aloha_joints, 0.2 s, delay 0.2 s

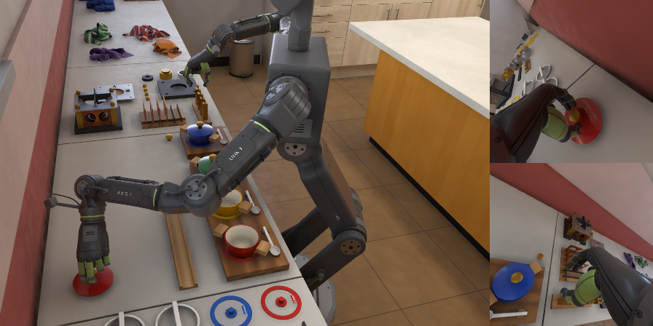R joints 35 91 -38 135 61 -62 51, 385 -333 228, -1 0 -100, 100 0 -1, 42, tips 15 18 124, 23 75 125, 6 76 125, -10 40 66, -22 39 60. L joints 46 41 -44 62 22 -100 111, 511 491 45, 0 0 -100, 25 -97 0, 34, tips 15 -22 124, 24 -71 125, 6 -72 125, -10 -40 66, -22 -39 60. Torso joints 457. Base. Camera 70 1233 936, 6 -83 -56, -99 -10 4
[0.807, 0.711, -0.768, 1.073, 0.383, -1.753, 1.946, 0.36, 0.015, -0.022, 0.124, 0.024, -0.071, 0.125, 0.006, -0.072, 0.125, -0.010, -0.040, 0.066, -0.022, -0.039, 0.060, 0.614, 1.596, -0.664, 2.351, 1.069, -1.082, 0.898, 0.44, 0.015, 0.018, 0.124, 0.023, 0.075, 0.125, 0.006, 0.076, 0.125, -0.010, 0.040, 0.066, -0.022, 0.039, 0.060, 0.457, 0.000, 0.000, 0.000]

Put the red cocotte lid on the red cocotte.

[0.814, 0.706, -0.771, 1.064, 0.382, -1.753, 1.942, 0.24, 0.015, -0.030, 0.124, 0.024, -0.064, 0.125, 0.006, -0.063, 0.125, -0.010, -0.040, 0.066, -0.021, -0.039, 0.060, 0.614, 1.594, -0.664, 2.350, 1.069, -1.082, 0.897, 0.44, 0.015, 0.018, 0.124, 0.024, 0.076, 0.125, 0.006, 0.076, 0.125, -0.010, 0.040, 0.066, -0.021, 0.039, 0.060, 0.457, 0.000, 0.000, 0.000]
